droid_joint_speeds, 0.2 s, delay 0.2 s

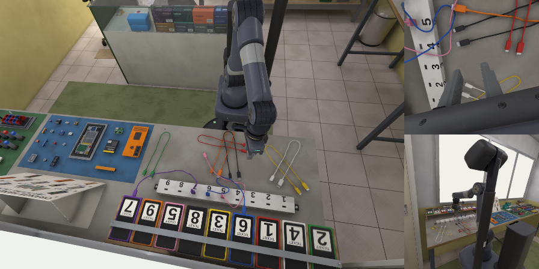R joints -12 22 84 -5 71 91, 489 71 164, 7 -8 -99, -98 -21 -5, 31. Torso joints 463. Base. Camera 888 11 908, -52 -15 -84, -15 99 -8

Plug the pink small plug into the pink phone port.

[0.49, 0.26, -0.30, -0.13, 0.48, 1.23, 0.72, 0.000, 0.000, 0.000, 0.00]
